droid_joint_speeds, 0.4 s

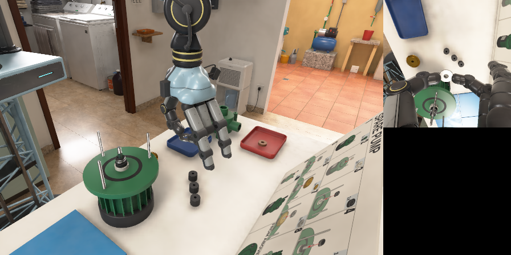R joints 15 36 25 102 -20 46 47, 726 36 159, 1 0 -100, 89 -46 1, 22, tips 0 -25 158, 30 101 173, 0 19 160, -30 105 171. Torso joints 565. Base. Camera 896 -411 467, -29 81 -51, 94 35 3

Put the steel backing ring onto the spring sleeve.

[0.32, -0.38, 0.04, 0.30, 0.16, 0.04, -0.08, 0.96, 0.000, 0.000, 0.000, 0.000, 0.000, 0.000, 0.000, 0.000, 0.000, 0.000, -0.014, 0.006, -0.002, 0.000, 0.000, 0.000]
